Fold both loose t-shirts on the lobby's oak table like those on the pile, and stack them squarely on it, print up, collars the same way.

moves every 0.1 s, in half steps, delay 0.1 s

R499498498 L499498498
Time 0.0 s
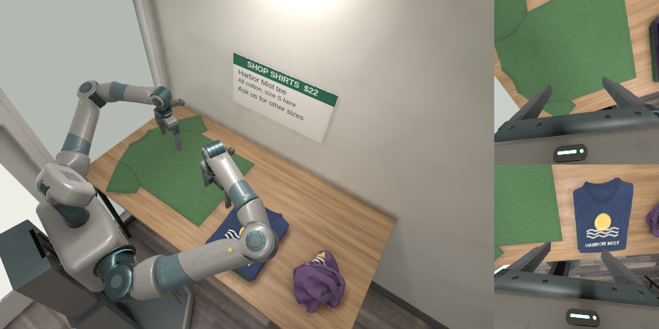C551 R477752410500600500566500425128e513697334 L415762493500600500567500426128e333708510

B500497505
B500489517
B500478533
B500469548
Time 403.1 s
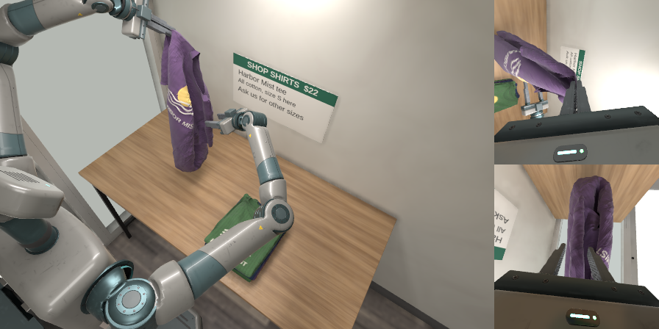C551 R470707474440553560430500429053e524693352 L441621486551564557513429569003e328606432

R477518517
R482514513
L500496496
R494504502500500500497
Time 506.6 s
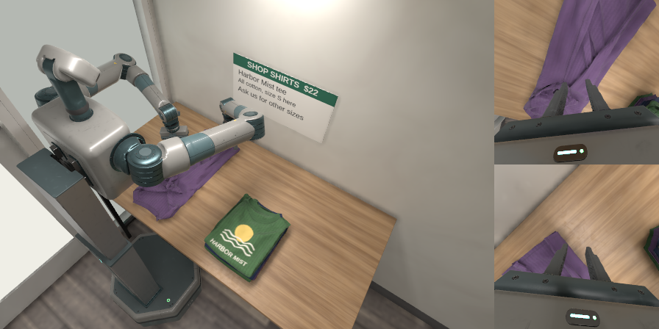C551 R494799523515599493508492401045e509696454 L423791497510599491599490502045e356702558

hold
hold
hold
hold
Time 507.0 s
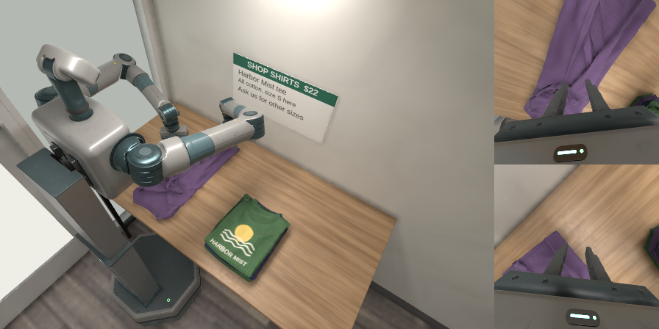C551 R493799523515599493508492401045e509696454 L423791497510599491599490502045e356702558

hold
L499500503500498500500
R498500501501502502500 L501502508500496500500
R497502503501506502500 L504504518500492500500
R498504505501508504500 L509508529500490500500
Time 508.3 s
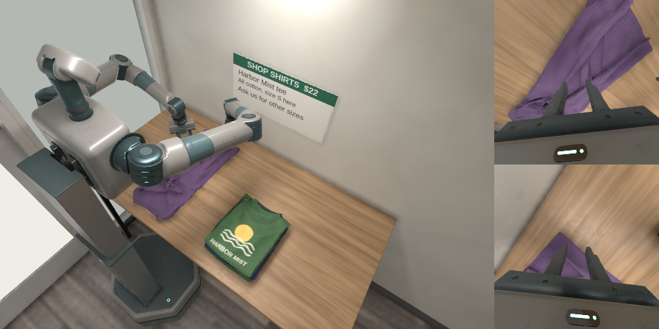C551 R493803528506600494491494401045e507700456 L429798517510599492596492526045e351704559

R496520523507526508500 L532528597498466501500
R498520522508526510500 L533528599498464501500
R498520522508526510500 L534530601500464500500
R498520522508526510500 L534530601500464500500
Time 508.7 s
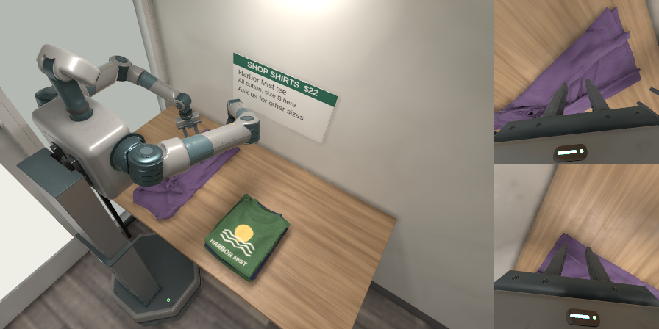C551 R493806531501600496479497402045e505704456 L434802531511599492591494542045e350705559

R496518523507526508500 L533528599498464501500
R496518523509526507500 L530528598498466501500
R496518523509524507500 L530526596498466501500
R495516521509524507500 L528526592500468500500
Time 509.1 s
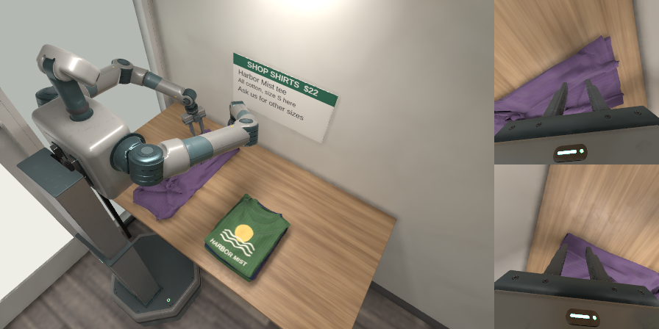C551 R492810536495600501463499407045e504708457 L440807549511599493579495561045e352708557

R497516520508524505500 L528524586499470498500
R496516517507522506500 L528522579499472498500
R497514516506520504500 L523520573500474500500
R497510514506518504500 L520518563500476500500
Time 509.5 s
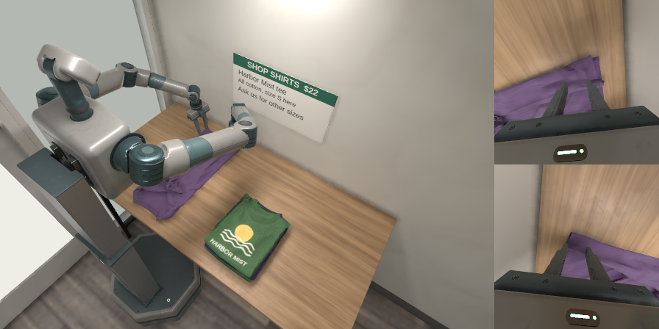C551 R492812539493600505453501412045e503711457 L444811561512599493570496572045e357712555

R498508511506514504500 L516514554500480500500
R497508510505512502500 L514512544500484500500
R498506505505508502500 L510508533500488500500
R497504503503506501500 L508506522502490499500
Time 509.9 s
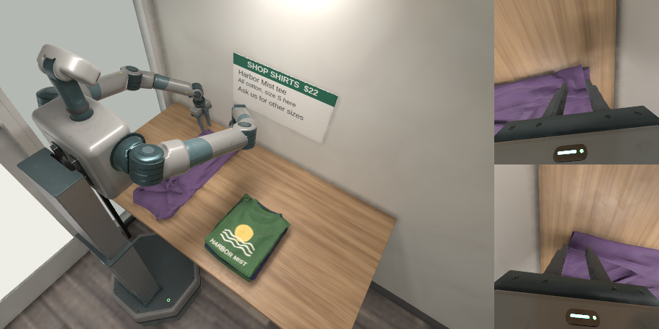C551 R492815542491599509445503417045e502713457 L447815572513599494560497580045e362714552

hold
hold
L498498501
hold
hold
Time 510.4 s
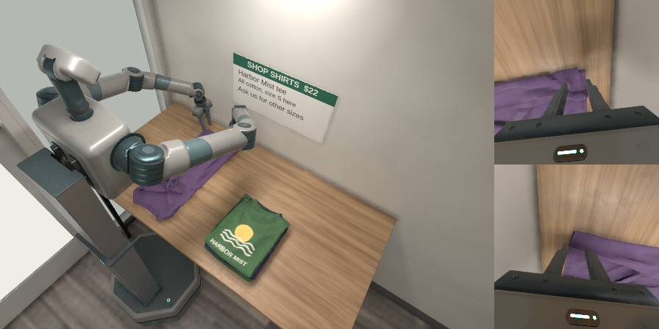C551 R492815542490599510443503418045e501714457 L448815574513599495557496582045e364715551

R499502498 L499502498498500501500
R500508500498500501500 L500508500498500501503
R501520502497500503500 L503518501496500501500
R504528505495500504500 L505528502494500502500
R505536507493500505500 L508536503495500504500
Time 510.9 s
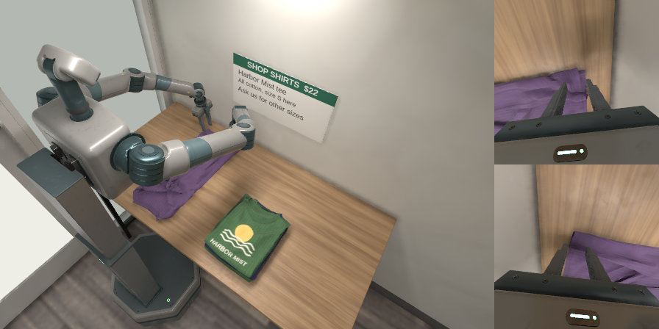C551 R492817542490599510443502418045e500715457 L448817574513599494557498582048e366716550

R505540507491500505500 L508542505493500505500
R503542507491500505500 L508542505493500505500
R503538507493500505500 L508538505495500504504
R501532504495500504500 L505530502497500503500
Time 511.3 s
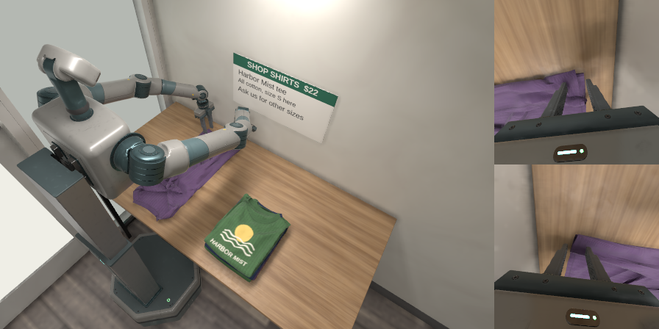C551 R493822544487599506443497418045e491720463 L450822576511599491557502582048e375721544

R500522500496500501500 L502522499497500503500
hold
R496502495499500498496 L495502493501500502495
R495500491 L492500490
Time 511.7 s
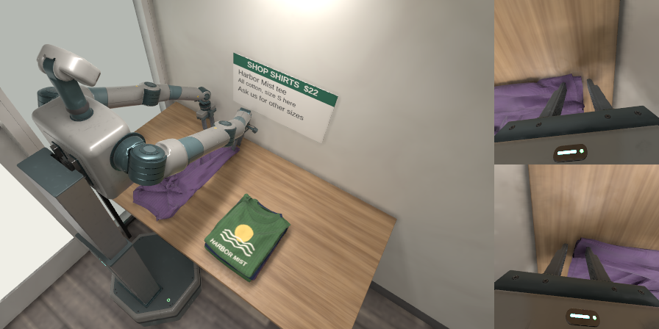C551 R493828545484599502443493418045e479724470 L451828577509599487557506582052e387724534

R494500489500500500491 L489500489502500499491
R493500488 L489500487
R493502488500500500496 L489500487500500500493
R493502488 L489500487500500500500
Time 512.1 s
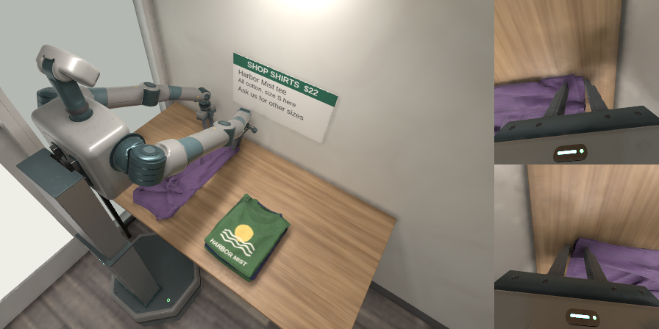C551 R493828545484599502443493418036e480724470 L451828576508599488557505582042e385724536

R494502489502500499496 L491502488500500500496
R493502488 L489502489
R494502489502502499494 L489502489502500499494
R493502488 L489502489
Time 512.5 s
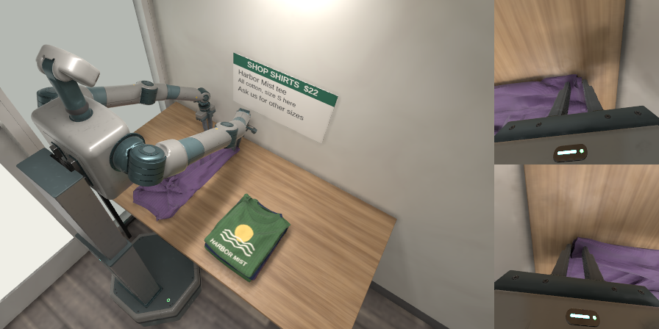C551 R492828544484599502443493418028e483724468 L450828575508599487557506582031e382724538

R494504489500500500496 L489502489500500500496
R494504489 L489502489
R494504489500500500496 L492504490500500500494
R493504488 L491504488
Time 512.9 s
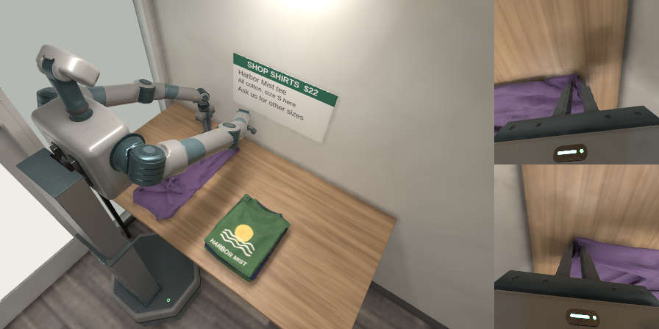C551 R492828543485599502443493418019e485724466 L449828574508599488557505582021e379724540

R494504489500500500495 L492504490500500500495
R493504488 L491504488
R494504489500500500494 L491504488500500500494
R494506489500500500495 L491504488500500500494
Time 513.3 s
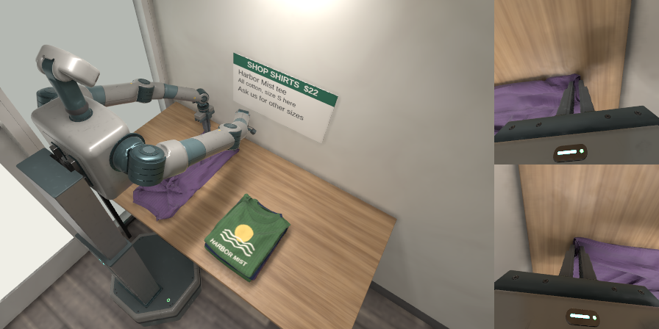C551 R491828542484599502443493418011e486723465 L449828573508599488557505582012e377724541

R495506491 L492506490
R495506491
hold
R496506491500500500490
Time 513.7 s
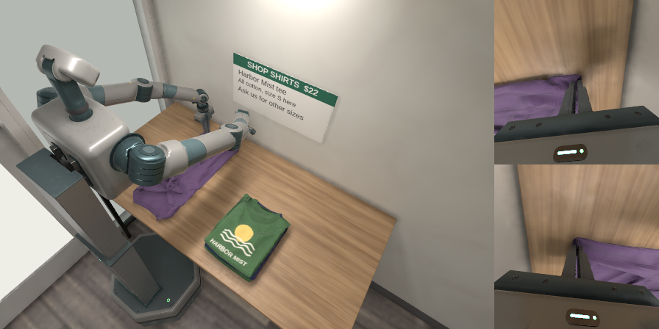C551 R491827542485599502443493418005e488723464 L448828572508599488557505582006e375724542

hold
hold
hold
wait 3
R498502494502500499500 L493500494
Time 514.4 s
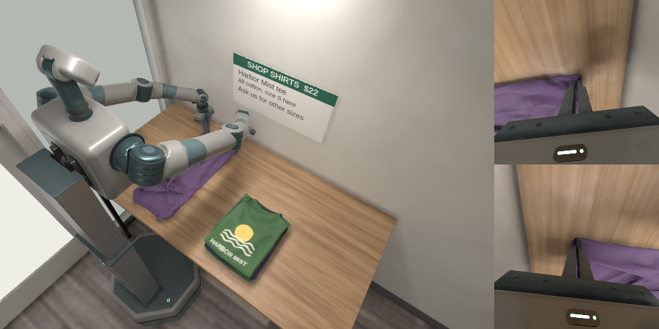C551 R491827541484599502443493418004e488723464 L448828572509599488557505582006e375724542

R498496494503502497500 L493494494500502500500
R498486494 L493484494
R497474493503500497500 L492474495502500499500
R497462493 L492460495
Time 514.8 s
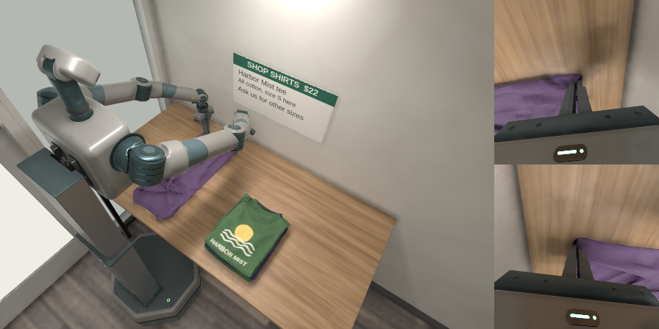C551 R491827541486599504442495419004e491722462 L448827572508599488558505582005e374723543

R496452491504498499500 L493452494503498497500
R497448493506498498500 L493448492505498496490
R495446491 L493448492
R494446489505500496500 L493446492505500496500
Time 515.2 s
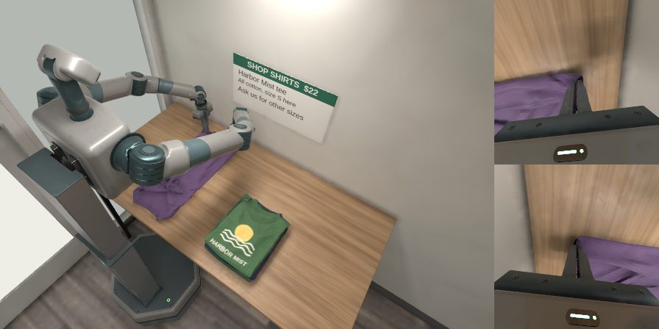C551 R490820540487599506443497418003e497718459 L447820571510599490557503582005e368719548

R494444489505500496500 L491444488
R490440485505500496500 L488438485505500496500
R488434481505500496500 L485434482505500496500
R485428476505500496500 L483430477507500495500e459450528
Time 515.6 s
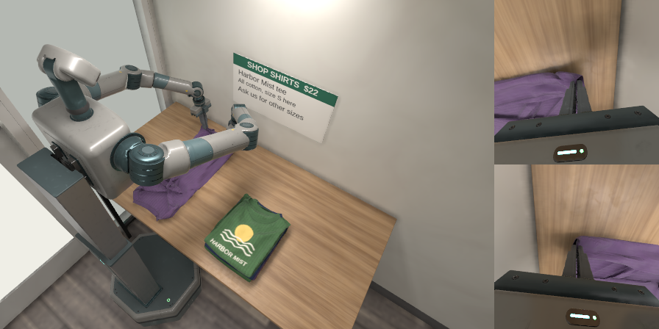C551 R490811539489599508443501418003e503712455 L446811570512599493557499582005e362714553

R484426474507500495500 L480426475507500495500e463452527
R483428472507500495500 L479428474505500496500
R483432472507500497500 L479432474505500496500
R484438474506500498500e526460477 L483438477505500496500
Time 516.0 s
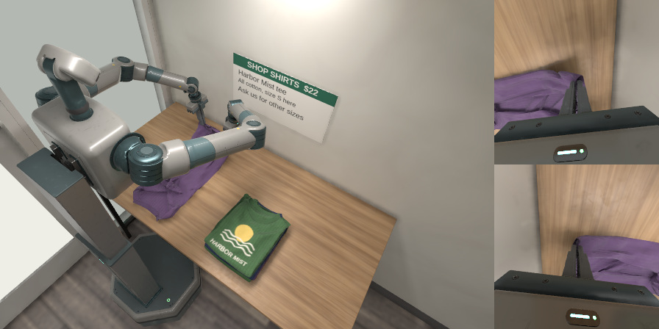C551 R487800535492599512443505418003e510704450 L443800566514599496557495582005e354706558

R485444478504500499500 L483446478
R487456482503500497500 L487456483503500497500
R491470486 L491468486
R494482489 L494480489502500499500
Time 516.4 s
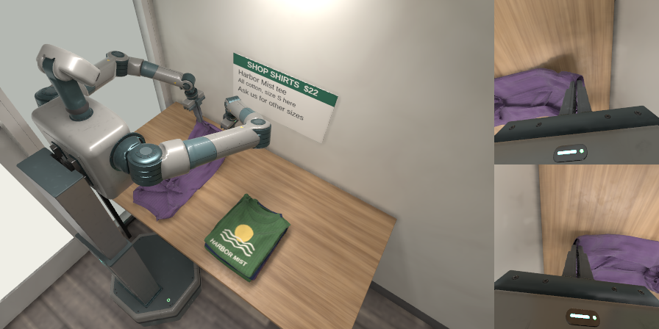C551 R485791532493599515443508418003e515698445 L441792563516599499557492582005e349700560

hold
hold
L497498499
hold
hold
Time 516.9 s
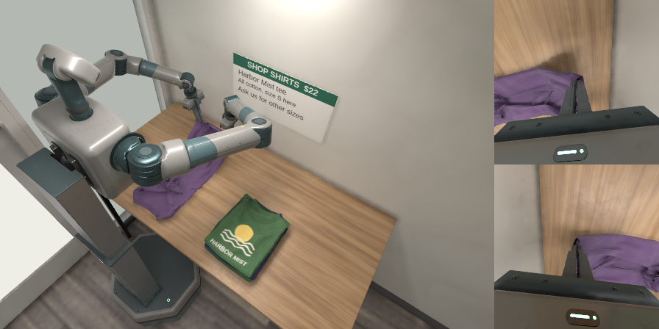C551 R485790531494599515443509418003e516696445 L441790563516599499557492582005e348699561

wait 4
B497500500
B489500500
B479500500
B470500500
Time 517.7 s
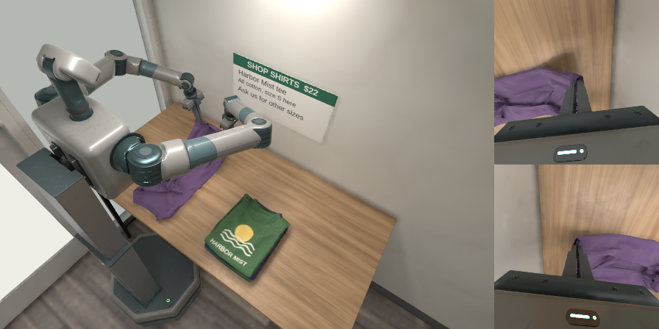C551 R485790531494599515443508418003e515696443 L440791562516599499557492582005e347699559

B462500500
B454500500
B447500500
B442500500
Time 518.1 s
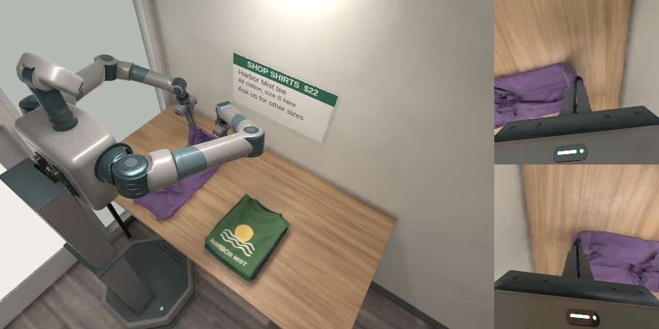C551 R475790517494599515443509418003e506696430 L430790548516599499557491582005e337698546

B438500500
B434500500
B431501500
B430501500
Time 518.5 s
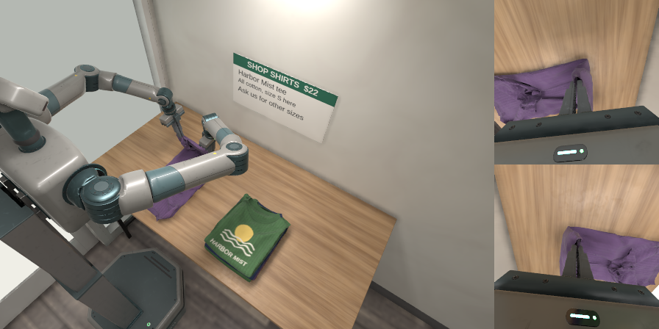C551 R460790496494599515443508418003e491696408 L415790527516599499557492582005e322699525

B430500500
B431500500
R500500500 B434500500
B438500499
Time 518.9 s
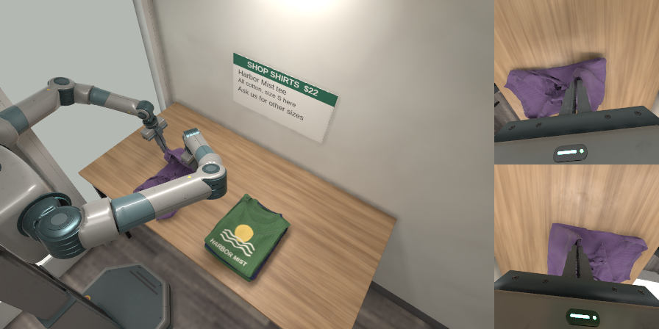C551 R442790471494599515443509418003e473696384 L398790502516599499557491582005e305699500

B443500499
B449501500
B456500500
B464500500
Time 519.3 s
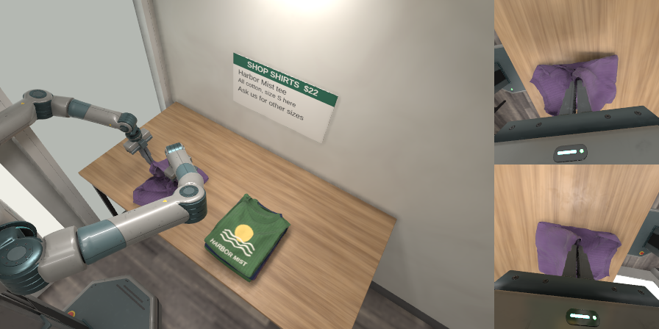C551 R428790450494599515443509418003e459696364 L384790481516599499557491582005e291699479

B473500500
B482500500
B490500500
hold
